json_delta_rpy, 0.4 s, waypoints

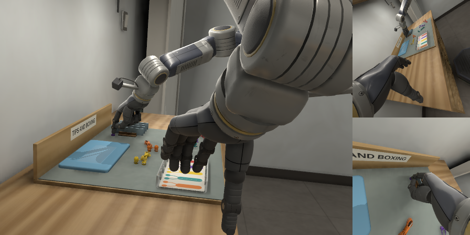R 609 -230 30, -3 4 -100, 70 -71 -5, 0, tips 32 78 94, 28 111 121, 6 40 64, -10 38 59, -22 37 55. L 349 393 146, 8 -18 -98, -40 89 -20, 96, tips 15 12 123, 21 -106 124, 4 -106 125, -13 -107 122, -28 -104 102. Base. Camera 358 780 313, 10 -97 -21, -99 -11 8

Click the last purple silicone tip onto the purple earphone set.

{"right": {"position": {"x": 1.6, "y": 1.9, "z": 9.4}, "rotation": {"roll": 0.2, "pitch": 0.2, "yaw": 0.0}, "thumb": {"thumb_x": 0.0, "thumb_y": -0.1, "thumb_z": 0.0}, "index": {"index_x": 0.4, "index_y": -1.1, "index_z": 0.2}, "middle": {"middle_x": 0.0, "middle_y": 0.0, "middle_z": -0.1}, "ring": {"ring_x": 0.1, "ring_y": -0.3, "ring_z": 0.0}, "little": {"little_x": 0.3, "little_y": 0.1, "little_z": 0.1}}, "left": {"position": {"x": 0.5, "y": 0.0, "z": -0.3}}}
